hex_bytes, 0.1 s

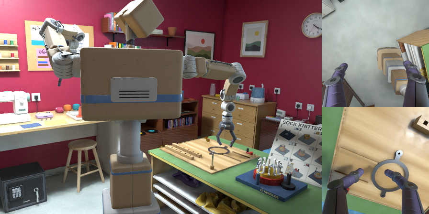R 410 521 1560, 0 100 0, -85 0 53, 48, tips 0 -35 146, 0 29 147. L -519 174 1567, 0 100 0, 97 0 25, 126, tips 0 75 146, 0 -74 147. Base. Camera 1380, 0 19 98, 100 -2 0

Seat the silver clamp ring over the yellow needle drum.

800800800800800800B0A8008138008007EE800800800800800800800000800800800800800800800800800
